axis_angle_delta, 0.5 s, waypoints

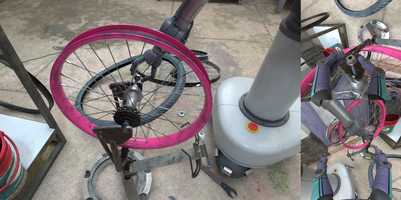R 301 -89 674, 18 87 -47, 93 -31 -22, 83, tips 0 -50 96, 8 49 97, -8 49 97. L 472 121 475, 57 16 -81, -81 29 -51, 25, tips 0 19 96, 8 -17 97, -8 -18 97. Camera 360 595 877, 11 -68 -73, -99 -15 -1

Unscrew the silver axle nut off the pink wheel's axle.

left position: 0.0 0.0 0.0; rotation: 0.89 0.44 0.12 0.5; gripper: 1.3; thumb: 0.0 -0.6 0.0; index: 0.0 0.5 0.0; middle: 0.0 0.5 0.0
